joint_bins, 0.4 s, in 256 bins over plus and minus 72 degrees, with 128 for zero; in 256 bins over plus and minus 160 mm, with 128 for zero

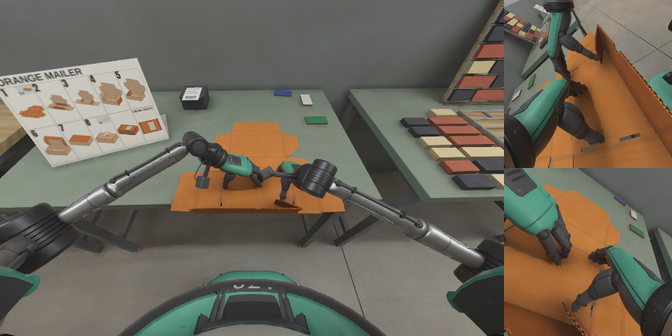R joints 27 46 -52 128 17 -78 68, 405 -97 863, -2 15 -99, 100 -4 -2, 96, tips 16 -10 123, 21 105 124, 4 106 126, -13 107 122, -28 104 102. L joints 42 39 -56 105 74 -63 -36, 412 31 855, 1 -2 -100, -11 99 -2, 96, tips 16 9 123, 21 -106 124, 4 -106 125, -13 -107 122, -28 -104 102. Torso joints 293. Base. Head 0 48. Camera 110 -1 1341, 61 0 -79, 0 -100 0

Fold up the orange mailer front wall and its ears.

129 126 126 129 125 124 128 255 128 124 126 128 128 128 128 128 128 128 128 128 128 128 128 128 128 128 128 128 128 128 226 128 128 128 128 128 128 128 127 128 128 128 128 128 128 128 128 128 128 128 128 128
